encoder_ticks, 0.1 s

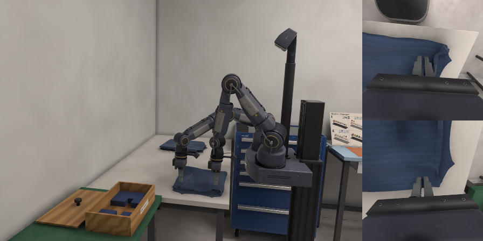R joints -42 91 -16 36 1 66 40, 532 198 49, 0 0 -100, 0 100 0, 6. L joints -17 43 -22 129 -27 12 26, 340 199 48, 0 0 -100, 1 100 0, 5. Torso joints 573. Base. Camera 283 1580 614, 18 -97 -17, -98 -18 2
1566,3079,1862,2461,2063,2802,2505,6,1860,2538,1795,3512,1744,2180,2340,5,573,0,0,2048

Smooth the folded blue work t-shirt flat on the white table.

1570,3090,1862,2459,2062,2793,2504,8,1863,2563,1792,3506,1745,2160,2342,8,573,0,0,2048
